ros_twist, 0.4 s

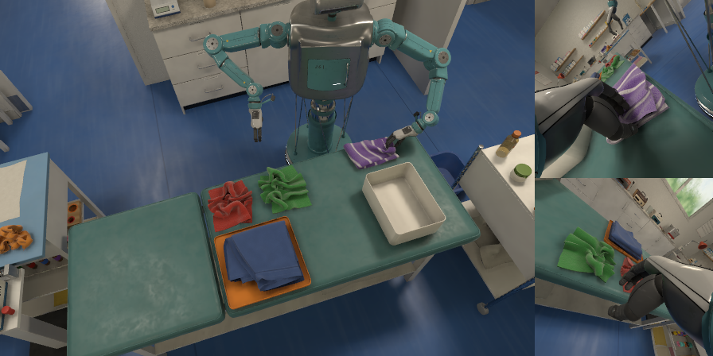R 400 -332 862, 10 0 -99, 99 -1 10, 46, tips 15 16 125, 21 77 126, 4 77 126. L 358 340 731, 10 -26 -96, -33 90 -28, 32, tips 15 -24 125, 21 -70 125, 4 -71 125. Base. Camera 1543 -127 2253, -54 -9 -84, -6 100 -7

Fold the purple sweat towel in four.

right_twist: {linear: {x: 0.000, y: 0.000, z: 0.000}, angular: {x: 0.00, y: 0.00, z: 0.00}}
right_gripper: {position: 0.046}
right_thumb: {thumb_x: 0.000, thumb_y: 0.000, thumb_z: 0.000}
right_index: {index_x: 0.000, index_y: 0.000, index_z: 0.000}
right_middle: {middle_x: 0.000, middle_y: 0.000, middle_z: 0.000}
left_twist: {linear: {x: -0.015, y: 0.040, z: 0.000}, angular: {x: 0.27, y: 0.09, z: 0.00}}
left_gripper: {position: 0.043}
left_thumb: {thumb_x: 0.000, thumb_y: 0.011, thumb_z: 0.000}
left_index: {index_x: 0.000, index_y: -0.014, index_z: 0.000}
left_middle: {middle_x: 0.000, middle_y: -0.014, middle_z: 0.000}
cmd_vel: {linear: {x: 0.000, y: 0.000}, angular: {z: 0.000}}
